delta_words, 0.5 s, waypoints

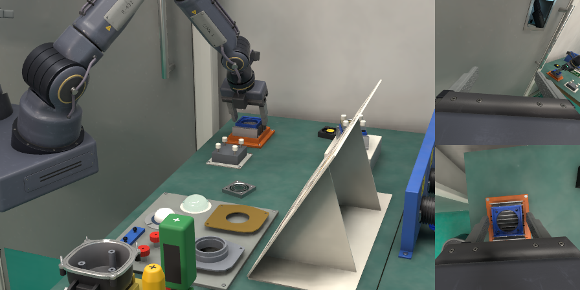R 69 674 1791, 16 90 41, 93 0 -37, 72. L -593 414 1952, 84 19 51, 54 -9 -84, 110. Base. Camera 1532, -1 39 92, 100 2 0

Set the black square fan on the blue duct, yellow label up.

R right 56 up 29 near 1 tipaway 1 cw 3 tipright 1 close 3 L left 1 tipaway 0 B500500500
